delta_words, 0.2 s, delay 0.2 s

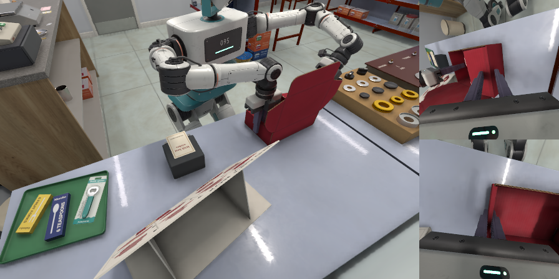R 179 573 596, 0 100 -1, 87 1 49, 9. L 391 522 715, -56 76 -32, 67 64 37, 32. Base. Camera 603, -2 73 69, 100 3 0

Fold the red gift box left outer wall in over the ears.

R right 1 down 5 away 1 tipaway 1 close 3 L left 4 down 27 near 3 tipaway 5 tipright 9 close 1 B500500500
